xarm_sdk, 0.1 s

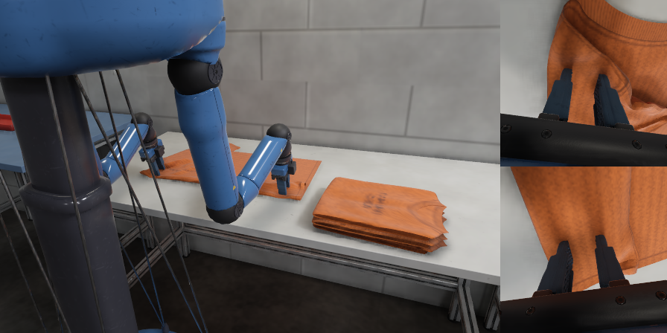R 502 -282 23, 27 0 -96, 96 1 27, 30. L 499 248 22, 26 0 -97, 97 1 26, 29. Base. Camera -589 -615 599, 85 36 -40, 38 -93 -3
right.set_servo_cartesian([501.9, -282.0, 22.6, 164.6, 0.1, 90.3])
right.set_gripper_position(272)
left.set_servo_cartesian([498.6, 247.7, 22.2, 164.9, 0.0, 90.3])
left.set_gripper_position(265)
base.move(0.0, 0.0, 0.0)

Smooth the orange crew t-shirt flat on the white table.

right.set_servo_cartesian([492.2, -282.1, 20.3, 165.0, 0.0, 90.3])
right.set_gripper_position(275)
left.set_servo_cartesian([488.8, 247.8, 20.0, 165.1, 0.0, 90.4])
left.set_gripper_position(269)
base.move(0.1, -0.1, 0.0)
